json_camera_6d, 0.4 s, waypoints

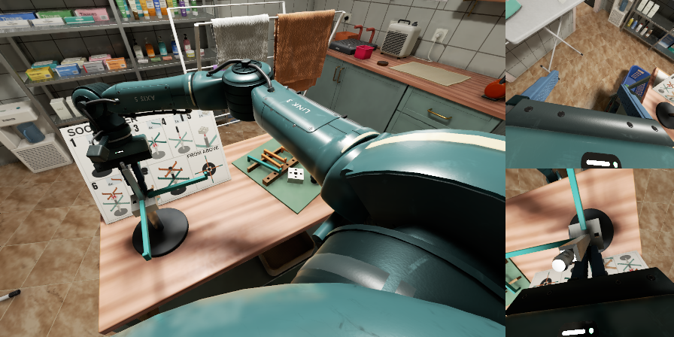R -279 46 509, 12 86 50, -90 30 -31, 8. L -560 259 56, -62 15 77, 59 -55 59, 110. Base. Head -43 44. Camera 553, 0 -72 -69
{"right": {"position": [-0.279, 0.046, 0.509], "rotation": [0.413, 0.416, -0.810, -0.903, 0.300, -0.306], "gripper": 0.008}, "left": {"position": [-0.560, 0.259, 0.056], "rotation": [-0.509, -0.821, -0.257, 0.593, -0.552, 0.587], "gripper": 0.110}, "base": [0.000, 0.000, 0.000], "head": [-0.759, 0.760]}

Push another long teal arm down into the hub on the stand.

{"right": {"position": [-0.279, 0.051, 0.513], "rotation": [0.412, 0.414, -0.811, -0.904, 0.300, -0.306], "gripper": 0.000}, "left": {"position": [-0.560, 0.259, 0.056], "rotation": [-0.509, -0.821, -0.258, 0.593, -0.552, 0.587], "gripper": 0.110}, "base": [0.000, 0.000, 0.000], "head": [-0.759, 0.760]}
